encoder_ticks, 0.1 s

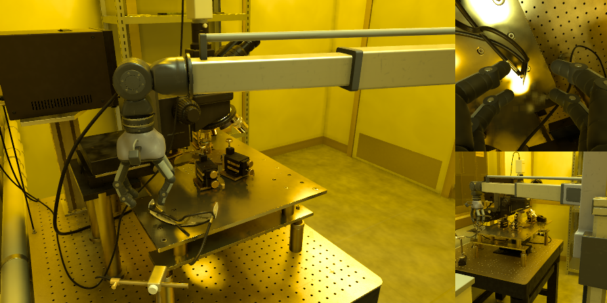R joints -71 286 298 0 -90 5, 398 1005 1043, 0 0 -100, 41 91 0, 42, tips 18 -29 147, 18 29 147, -18 29 147, -18 -29 147. Torso joints 958. Camera -242 1179 1406, 80 -46 -38, -51 -86 -1
1241,286,298,2046,1024,2105,42,18,-29,147,18,29,147,-18,29,147,-18,-29,147,958

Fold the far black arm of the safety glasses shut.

1241,286,298,2046,1024,2104,43,18,-29,147,18,29,147,-18,29,147,-18,-29,147,937
